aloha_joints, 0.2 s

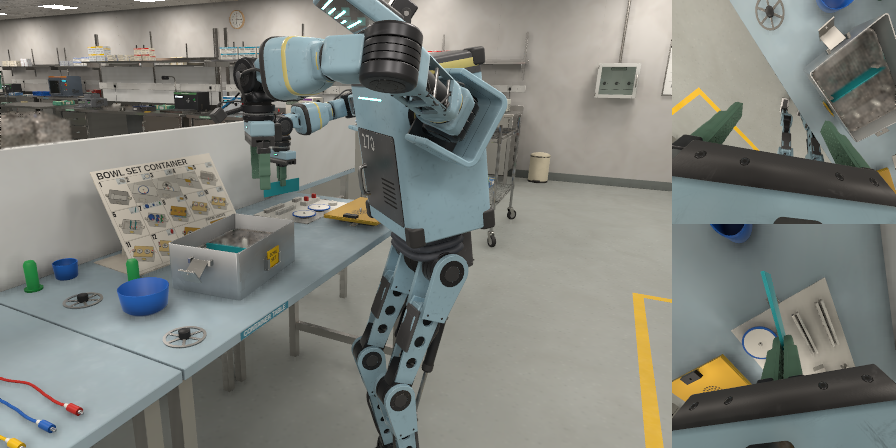R joints 107 105 -112 120 80 -78 -14, 251 -529 134, 0 -1 -100, 50 -87 1, 3. L joints 127 44 -111 107 108 -83 58, 432 218 304, 0 0 -100, 0 -100 0, 110. Torso joints 508. Base. Camera 577 1258 510, -28 -92 -28, -96 29 1
[2.221, 0.771, -1.939, 1.871, 1.886, -1.452, 1.020, 1.00, 1.868, 1.837, -1.953, 2.090, 1.398, -1.359, -0.240, 0.03, 0.508, 0.000, 0.000, 0.000]

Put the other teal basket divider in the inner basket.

[2.221, 0.771, -1.939, 1.871, 1.886, -1.452, 1.019, 1.00, 1.867, 1.740, -1.913, 2.176, 1.424, -1.405, 0.055, 0.00, 0.508, 0.000, 0.000, 0.000]
